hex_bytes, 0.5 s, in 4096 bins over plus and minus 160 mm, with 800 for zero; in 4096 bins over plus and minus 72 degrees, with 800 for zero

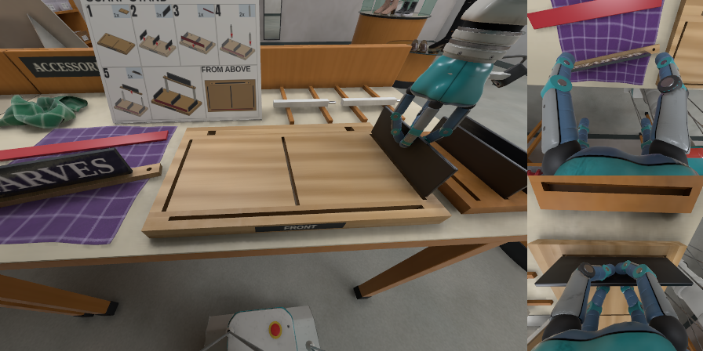R 263 189 267, -4 100 -3, -65 -5 -76, 5, tips 0 -9 121, 9 0 123, 0 9 123, -9 0 123. L -366 16 210, 0 100 0, 64 0 77, 126, tips 0 73 123, 73 0 123, 0 -73 123, -73 0 123. Base. Head -5 47. Camera 267, 0 73 68, 100 0 0

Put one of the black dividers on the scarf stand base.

8047FD87B800800800FFF800800800800800800800800800800800800800800800800800800000800800800800800800800800800800800800800800800800800
